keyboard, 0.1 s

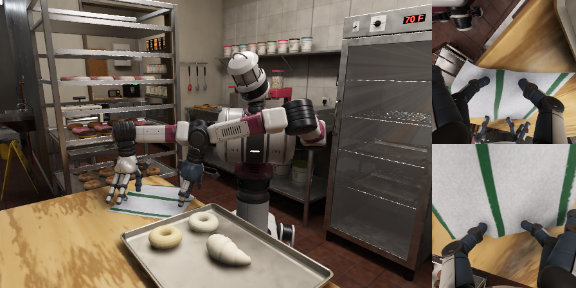R -313 431 984, 4 100 0, -33 2 -94, 60, tips 0 -40 145, 23 102 129, 0 38 146, -23 101 131. L -111 431 934, -26 96 4, -21 -2 -98, 51, tips 0 36 145, 23 -102 129, 0 -33 146, -23 -102 129. Camera 1350, 0 24 97, 100 0 0

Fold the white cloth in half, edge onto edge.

R> x1 middle 0 -1 1 L> z2
